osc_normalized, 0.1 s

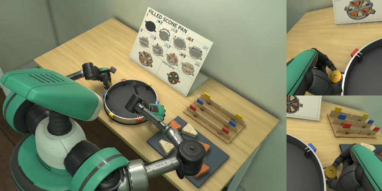R 492 -27 888, 14 18 -97, 81 -59 0, 12, tips 12 28 124, 15 65 125, 7 45 63, -10 43 56, -22 42 51. L 479 280 889, 15 -19 -97, -76 -65 1, 16, tips 18 -26 124, 15 -70 124, 7 -43 68, -9 -40 60, -22 -39 54. Base. Camera -170 -585 2002, 48 46 -75, 70 -71 1

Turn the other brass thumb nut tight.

[0.000, 0.000, 0.000, 0.000, 0.000, 0.000, 1.00, 0.000, 0.000, 0.000, 0.000, 0.000, 0.000, 0.000, 0.000, 0.000, 0.000, 0.000, 0.000, 0.000, 0.000, 0.000, 0.002, 0.000, -0.003, -0.001, -0.002, -0.280, 1.00, 0.014, -0.088, -0.038, 0.018, 0.091, -0.036, 0.000, 0.002, -0.014, -0.001, 0.000, -0.009, 0.000, -0.004, -0.017, 0.000, 0.000, 0.000]
